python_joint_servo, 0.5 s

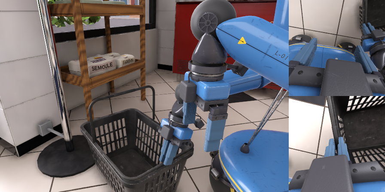R joints 2 -13 93 9 -62 -29, 407 -196 257, 31 13 -94, 39 -92 0, 10. L joints -42 11 104 0 -115 42, 386 -56 451, 0 0 -100, 0 -100 0, 94. Torso joints 259. Camera 582 275 691, -20 -90 -40, -98 22 -1
right.servo_j([0.038, -0.231, 1.620, 0.166, -1.085, -0.498])
right.gripper.move(0.010)
left.servo_j([-0.726, 0.192, 1.815, 0.000, -2.007, 0.727])
left.gripper.move(0.094)
torso.move(0.259)

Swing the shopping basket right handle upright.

right.servo_j([0.097, -0.244, 1.850, 0.171, -1.308, -0.521])
right.gripper.move(0.009)
